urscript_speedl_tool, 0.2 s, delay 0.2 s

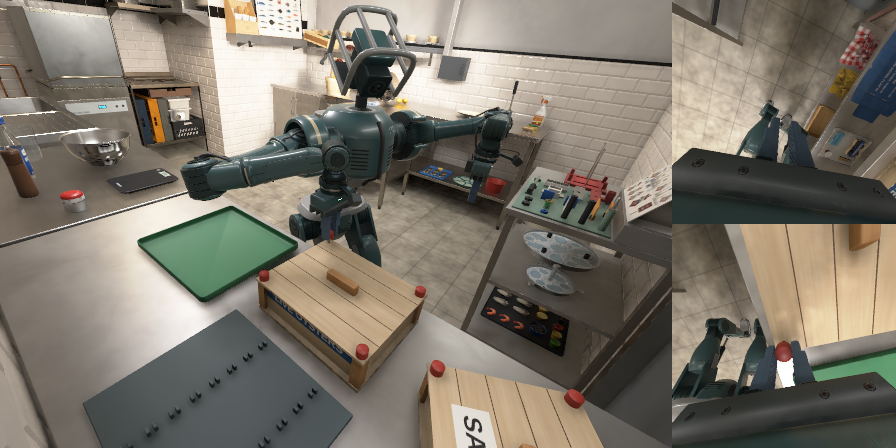R 17 424 669, 1 100 0, -66 0 -75, 21. L 458 377 859, 0 100 0, -49 0 -87, 14. Base. Camera 543, 4 51 86, 100 -8 0

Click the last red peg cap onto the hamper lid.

speedl(in_tool([0.001, 0.002, 0.040, 0.00, 0.00, 0.00]), a=5) # right
rq_move(255) # right
speedl(in_tool([0.000, 0.000, 0.000, 0.00, 0.00, 0.00]), a=5) # left
rq_move(223) # left
set_base([0.000, 0.000, 0.00])
